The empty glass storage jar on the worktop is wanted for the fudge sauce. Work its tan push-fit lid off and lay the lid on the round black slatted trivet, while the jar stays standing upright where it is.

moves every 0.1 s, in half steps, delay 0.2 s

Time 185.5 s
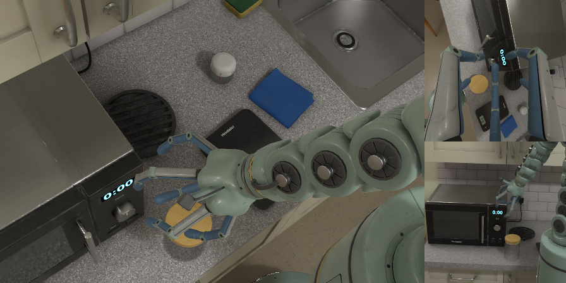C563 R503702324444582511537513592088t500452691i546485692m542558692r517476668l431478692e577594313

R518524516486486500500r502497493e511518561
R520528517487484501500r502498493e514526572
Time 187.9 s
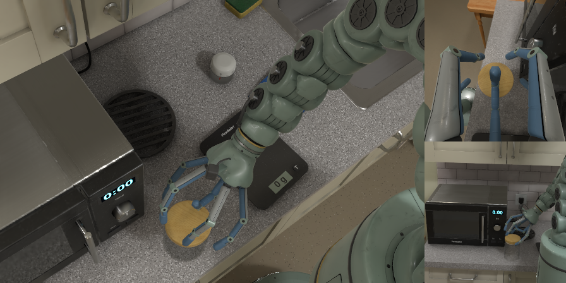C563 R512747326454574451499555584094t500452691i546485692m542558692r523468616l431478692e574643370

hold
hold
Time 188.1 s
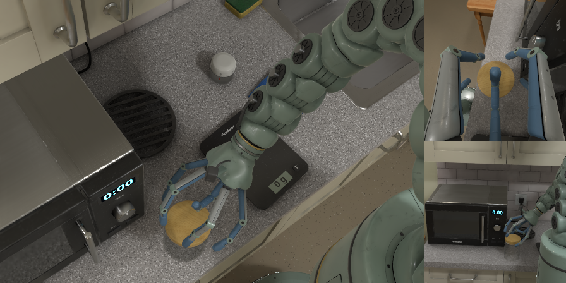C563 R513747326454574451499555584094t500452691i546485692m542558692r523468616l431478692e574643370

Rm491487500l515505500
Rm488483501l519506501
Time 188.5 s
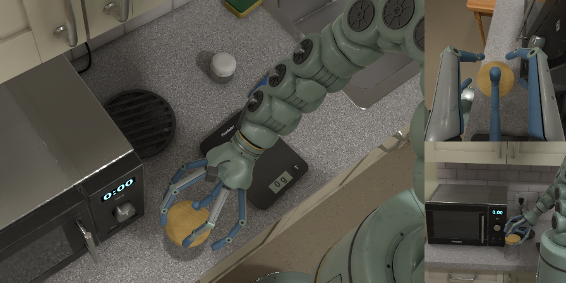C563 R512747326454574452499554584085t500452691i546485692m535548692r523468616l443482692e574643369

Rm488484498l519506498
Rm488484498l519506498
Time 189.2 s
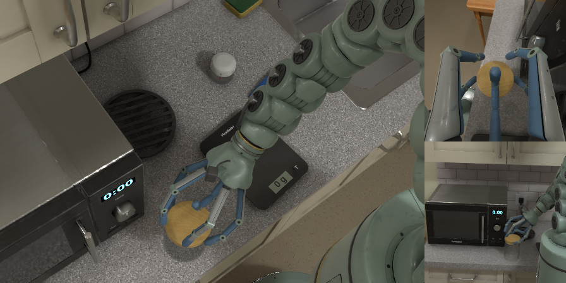C563 R512747326454574452499554584081t500452691i546485692m531542692r523468616l451484692e574643369

R500468500
R500488500
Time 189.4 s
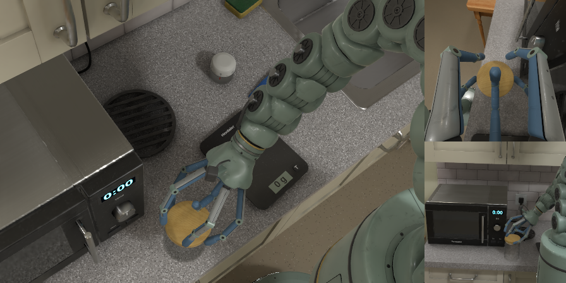C563 R512745326453574452499554584081t500452691i546485692m531542692r523468616l451484692e574639368

hold
hold
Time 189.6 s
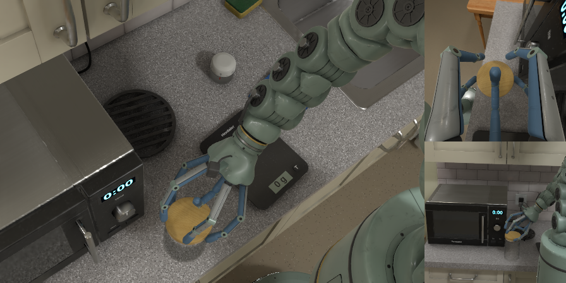C563 R512742326454574452499554584081t500452691i546485692m531542692r523468616l451484692e574637368

R501500498
hold
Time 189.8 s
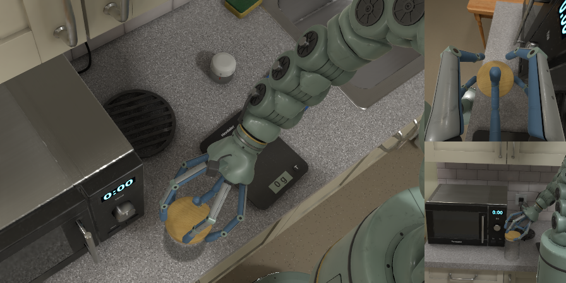C563 R512742326454574452499554584081t500452691i546485692m531542692r523468616l451484692e574637368

R499498502
R500490514500502500500
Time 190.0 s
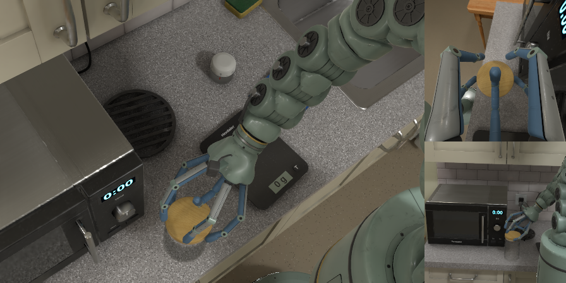C563 R512742326454574452499554584081t500452691i546485692m531542692r523468616l451484692e574638368

R501484529500506500500
R503480556500514500500
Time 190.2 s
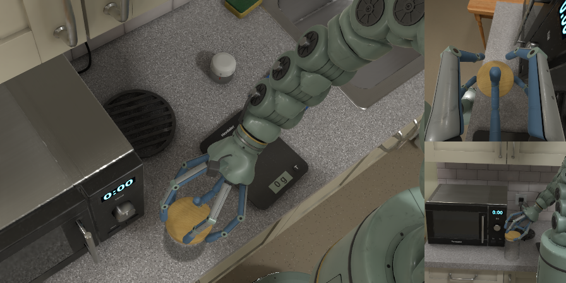C563 R512741326454574452499554584081t500452691i546485692m531542692r523468616l451484692e575637368

R505482579500524500500
R504490595500532500500
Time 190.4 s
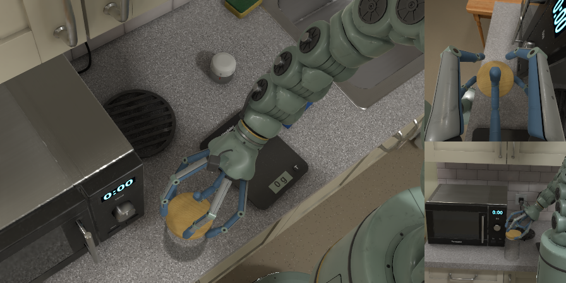C563 R513740330452574453502554584081t500452691i546485692m531542692r523468616l451484692e577635369

R502500598500536500500
R493510595500538500500
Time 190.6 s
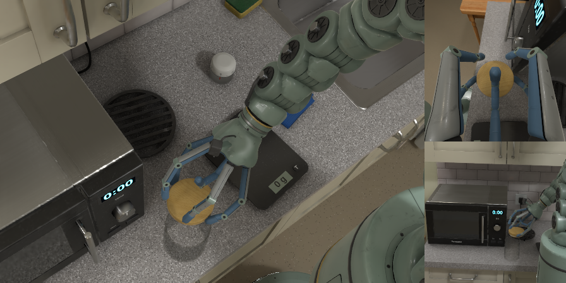C563 R513738340448574458510554583081t500452691i546485692m531542692r523468616l451484692e581634371

R481516590500538500500
R472522582503538499500
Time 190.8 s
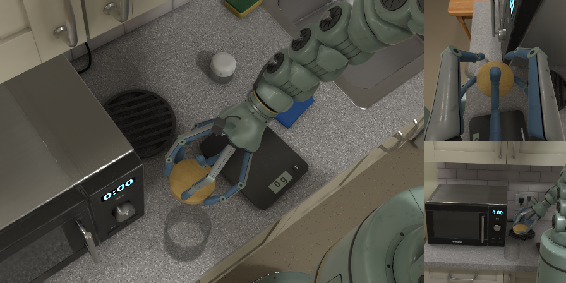C563 R513738351443574465521555581081t500452691i546485692m531542692r523468616l451484692e585635373

R464528577503540499500
R456534567500540500500
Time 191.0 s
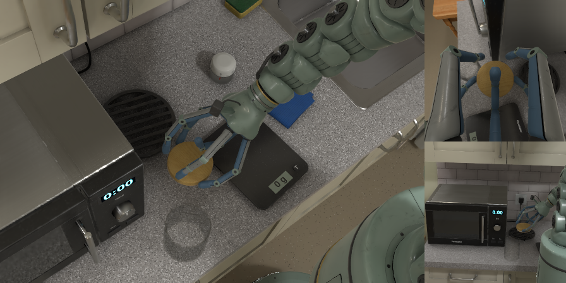C563 R510740361439574473532555578081t500452691i546485692m531542692r523468616l451484692e585638375

R450538565500540500500
R442540563502540501500
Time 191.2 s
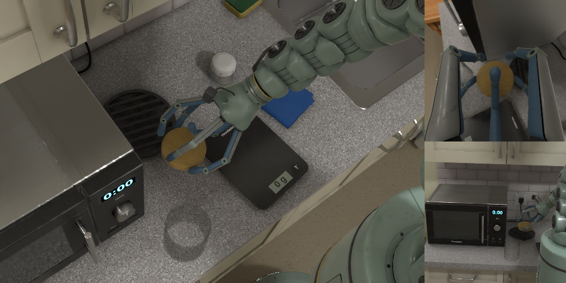C563 R506743369436574482542554573081t500452691i546485692m531542692r523468616l451484692e584642375

R439544563503540499500
R437552562503538499500
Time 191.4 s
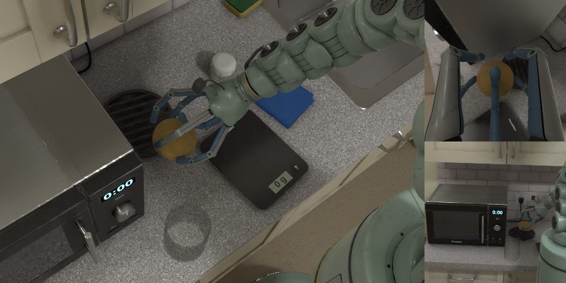C563 R501747377434574490552555566081t500452691i546485692m531542692r523468616l451484692e580646375

R438558565503536499500e418556472
R445564558503526499500e413558474
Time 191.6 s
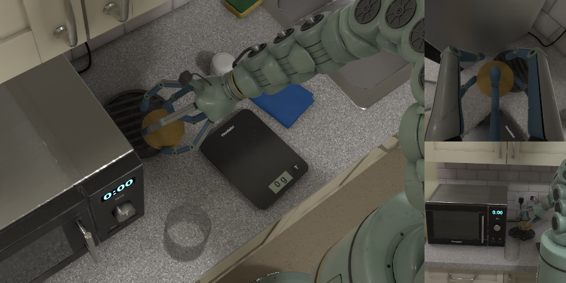C563 R493753386433574501562555556081t500452691i546485692m531542692r523468616l451484692e573651373

R456564548502514501500e421562479
R467552534503506502500e442556483
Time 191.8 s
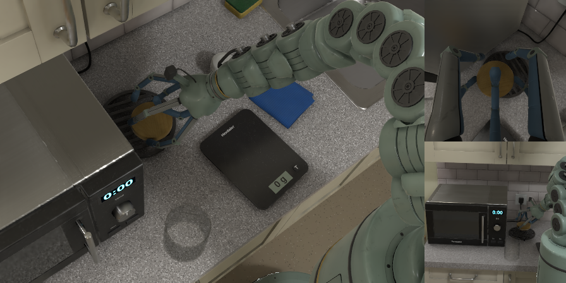C563 R488758391434575507567555550081t500452691i546485692m531542692r523468616l451484692e563657371

R479540518
R491530506
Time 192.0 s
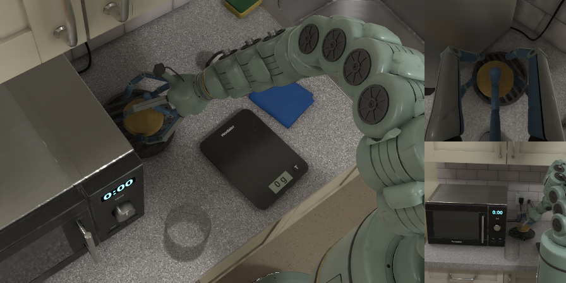C563 R484764397434575509569555548081t500452691i546485692m531542692r523468616l451484692e556663370

R496522502
R498512499
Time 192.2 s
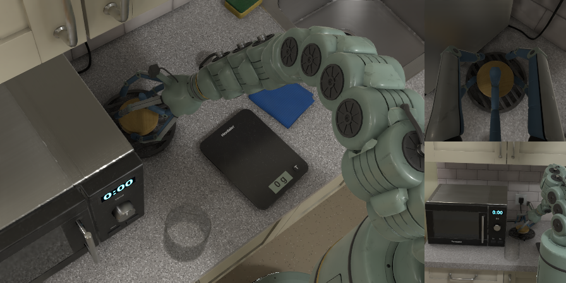C563 R482768398434574510568555548081t500452691i546485692m531542692r523468616l451484692e554667369

R497504498
R498500499502502501500
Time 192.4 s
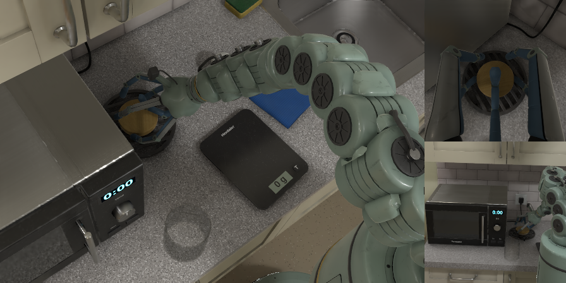C563 R482770398434574510569554548081t500452691i546485692m531542692r523468616l451484692e553668368

hold
hold
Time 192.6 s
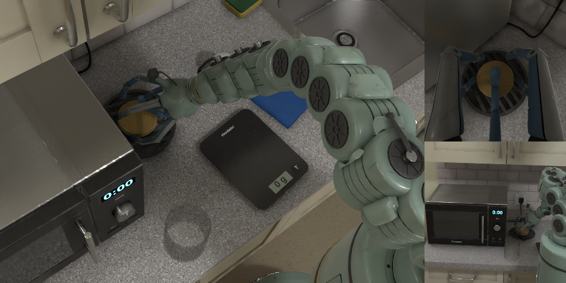C563 R482770398434574510568554548081t500452691i546485692m531542692r523468616l451484692e553668368

hold
Rm512517500l481494500
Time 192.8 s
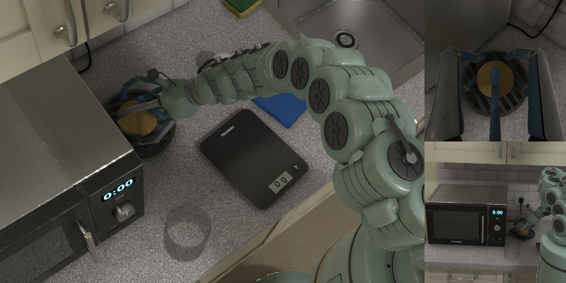C563 R482770398434574511569554548081t500452691i546485692m531542692r523468616l451484692e553668367

hold
Rm512517499l480494499
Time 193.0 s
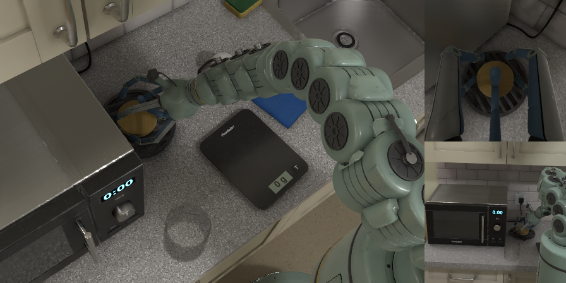C563 R482770398434574511569554548082t500452691i546485692m532543693r523468616l450484693e553668367

Rm510514498l482494498
Rm504506499l492497499
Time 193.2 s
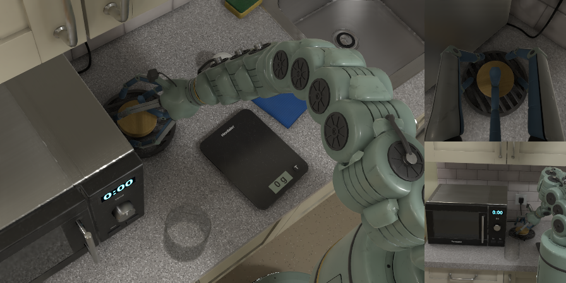C563 R482770398434574511569554548094t500452691i546485692m542558693r523468616l433478692e553668367

Rm501502500l497499500
Rl503501500
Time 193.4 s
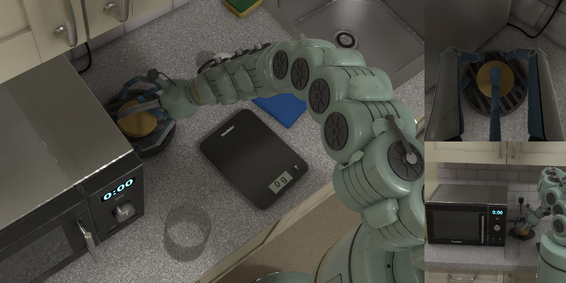C563 R482770398434574511569554548099t500452691i546485692m547564692r523468616l424475691e553668367

hold
Rm499499500
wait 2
